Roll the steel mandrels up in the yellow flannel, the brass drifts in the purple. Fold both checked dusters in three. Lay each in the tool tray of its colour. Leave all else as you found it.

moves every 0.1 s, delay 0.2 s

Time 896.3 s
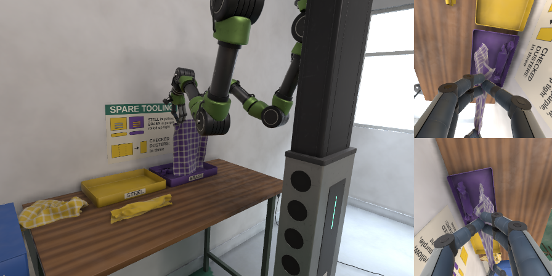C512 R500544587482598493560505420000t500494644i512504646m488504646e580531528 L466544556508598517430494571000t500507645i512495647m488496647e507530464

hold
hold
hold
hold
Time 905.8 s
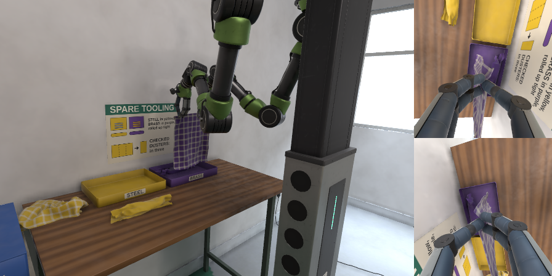C512 R503534583494599514559515421000t500494644i512504646m488504646e579532524 L470536553487599507430486570000t500507645i512495647m488496646e511530466

R518520482500500499500 L516520481
R510524490499500498500 L509524488499499499500
R505523497498500498500 L503523495498499498500
R502519500498500498500 L501519498498500498500
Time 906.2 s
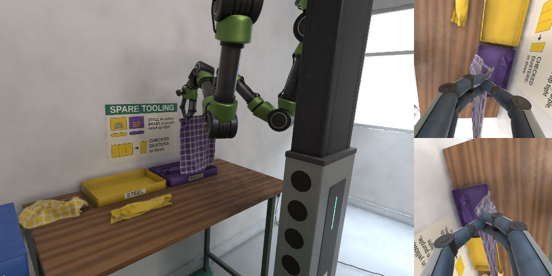C512 R510538575494599514559514421000t500494644i512504646m488505646e587534519 L477539546487599507430486570000t500507645i512495647m488496646e514533458

R501511501498500498500 L500512499498500498500
hold
hold
R502500499
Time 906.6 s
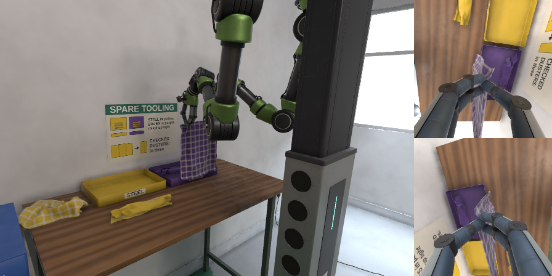C512 R510544575496599511560511421000t500494644i512504646m488504646e588534518 L478545545489599505430489571000t500507645i512495647m488496646e514533456

hold
hold
hold
hold
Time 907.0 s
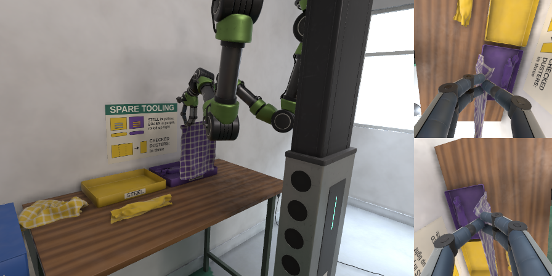C512 R510544575497599511560511421000t500494644i512504646m488504646e588534518 L478545545490599504430490571000t500507645i512495647m488496646e514533456

hold
hold
hold
hold
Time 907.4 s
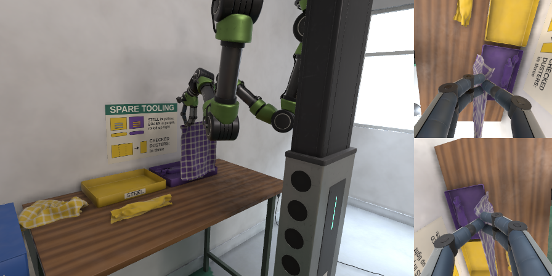C512 R510544575497599511560511421000t500494644i512504646m488504646e588534518 L478545545490599504430490571000t500507645i512495647m488496646e514533456

hold
R499500502 L497500501
R497500505 L495500503499500500500
R494500508499501499500 L492500507
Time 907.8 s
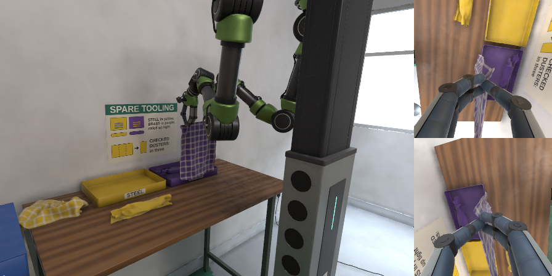C512 R510544575497599511560511421000t500494644i512504646m488504646e588534518 L478545545490599504430490571000t500507645i512495647m488496646e514533457

R491500511 L489500509498500499500
R490500513499500498500 L488500511
R489501513499500498500 L487501512499499499500
R489501513 L487501512499499499500
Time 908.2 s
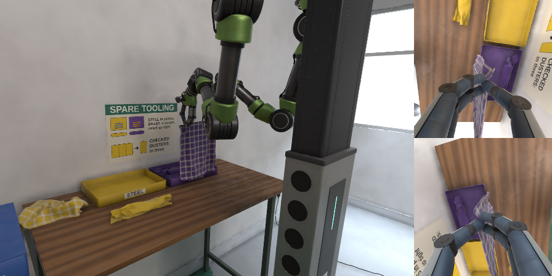C512 R508544577498599510559509420000t500494644i512504646m488504646e584533521 L475546547490599503430491571000t500507645i512495647m488496646e513532460

R489501513 L487502511
R490502513 L487502511
R490502513 L488503511
R490504513 L488503511
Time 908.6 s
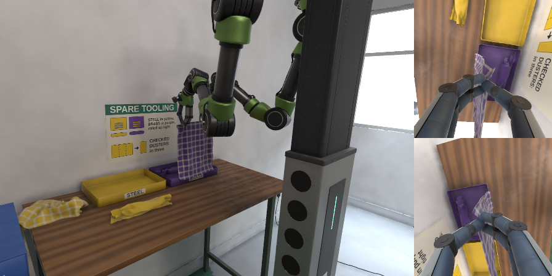C512 R504545582499600509560508420000t500494644i512504646m488504646e580532524 L471546552492600502430493571000t500507645i512495647m488496646e511531465

R489504513 L488505511
R490506513 L488506511
R490507512 L488507511
R491509511 L489509509
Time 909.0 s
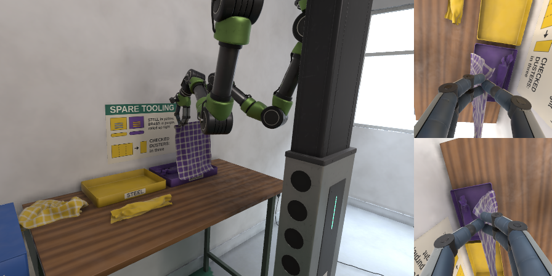C512 R501546586499600509560507420000t500494644i512504646m488504646e577531526 L468548556492600502430493571000t500507645i512495647m488496646e509530468

R492510510500500500500 L490510508
R494510508 L492510507
R495510507 L493510505
R497508505 L495509503
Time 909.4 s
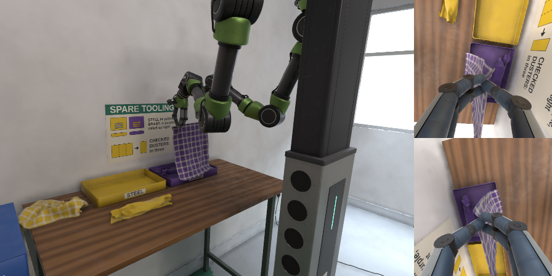C512 R498549589499600508560507420000t500494644i512504646m488504646e575530528 L465551559492600502429493571000t500507645i512495647m488496646e508529470

R498507504 L497507502
L498504501
hold
hold
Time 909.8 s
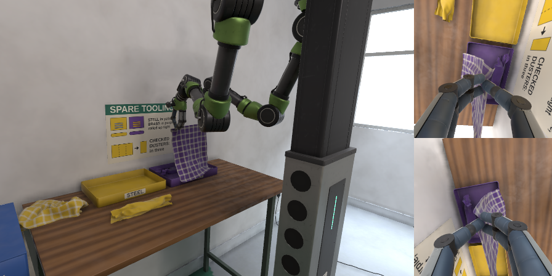C512 R496552591499600508560507420000t500494644i512504646m488504646e575530528 L463553561492600502430493571000t500507645i512495647m488496646e508528471

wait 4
R501503500 L499503499
R500506501 L498506499
R499511503 L497511501
R498515504 L496514502
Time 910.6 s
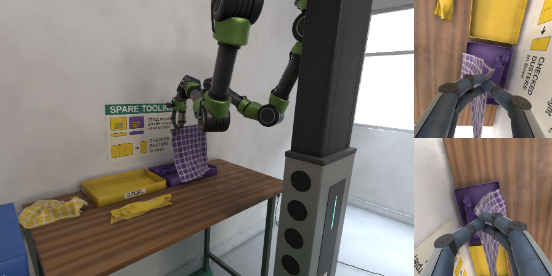C512 R496553591499600508560507420000t500494644i512504646m488504646e575530528 L463554561492600502430493571000t500507645i512495647m488496646e507528471

R497517505 L495517503
R496519505 L494518504
R496519506 L494518504
R496519506 L494518504
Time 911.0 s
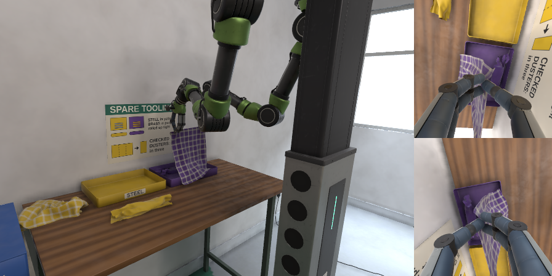C512 R495557592499600508560507420000t500494644i512504646m488504646e575530528 L462558562492600502430493571000t500507645i512495647m488496646e507528471

R497517506 L495517503
R497515505 L495514503
R498511504 L496511502
R499508503 L497508501
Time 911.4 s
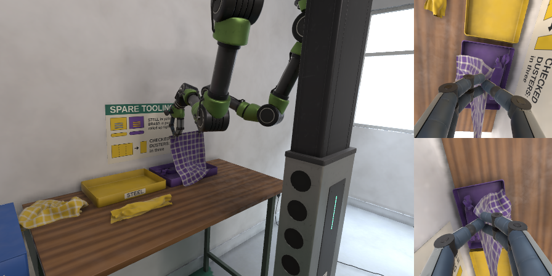C512 R493563594499600508560507420000t500494644i512504646m488504646e574529529 L461564564492600502430493571000t500507645i512495647m488496646e507528471

hold
hold
R501500500 L499500499
hold
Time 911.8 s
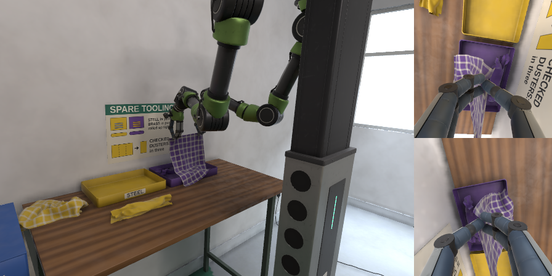C512 R492566595499600508560507420000t500494644i512504646m488504646e574529529 L460567565492600502430493571000t500507645i512495647m488496646e507528471

hold
R500500501500501501500 L498499500499501501500
R499500502500502501500 L496499502499502502500
R498501504499503502500 L493498506499503503500
R497502505499503503500 L491498508498503504500
R496503506499504504500 L490497510498503504500
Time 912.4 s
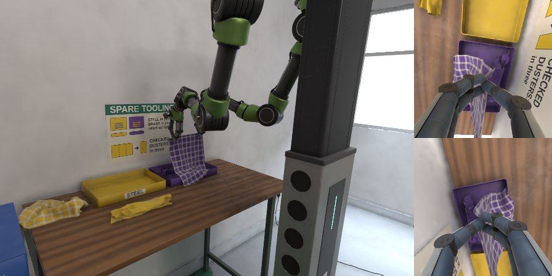C512 R492566596498600508559508419000t500494644i512504646m488504646e574529529 L459567566491600501431492572000t500507645i512495647m488496646e506527472

R495503506498504504500 L490498510498503504500
R495503507498504504500 L490497511498504504500
R495503507498504503500 L490498510498504504500
R495504507498504503500 L490497511498504504500
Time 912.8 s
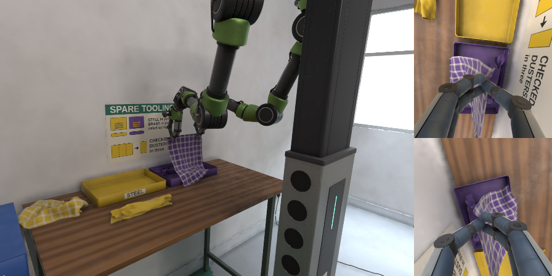C512 R490567597495600506556508417000t500494644i512504646m488504646e573529530 L456566569487599500433491574000t500507645i512495647m488496646e505526476

R494505507498504503500 L490497511498503504500
R494505507498503503500 L490498510498503504500
R494504507498503503500 L491498508498502503500
R496502506 L493498506498502502500
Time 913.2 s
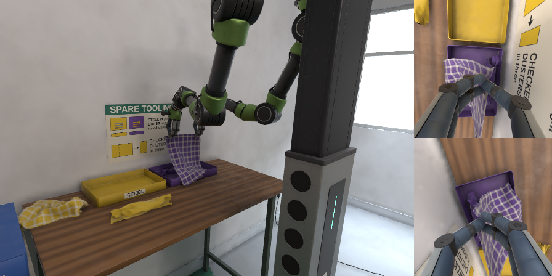C512 R488569599491600504552508415000t500494644i512504646m488504646e572528532 L453566573483599498437491577000t500507645i512495647m488496646e503523480

R498502504499502502500 L495498504
R499501502
L498499500500500501500
L499499499
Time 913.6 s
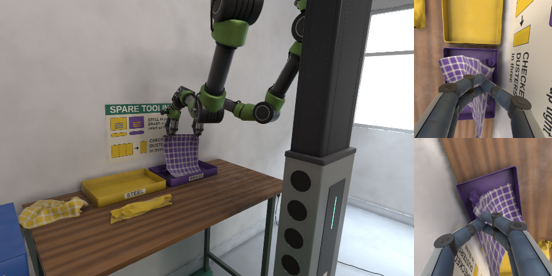C512 R487570601489599503550508414000t500494644i512504646m488504646e571527533 L451566575481598497439491579000t500507645i512495647m488496646e502522482

hold
hold
hold
hold
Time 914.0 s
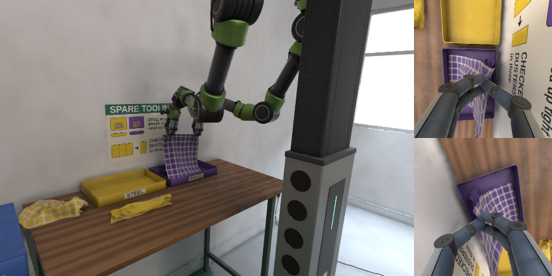C512 R486570602488599503550508414000t500494644i512504646m488504646e571527533 L451566576481598497439491579000t500507645i512495647m488496646e502522483

hold
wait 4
R500500500501499499500 L500501498501499500500
R499500501501498498500 L500504497501498499500
R498501501502497497500 L500508494502496497500
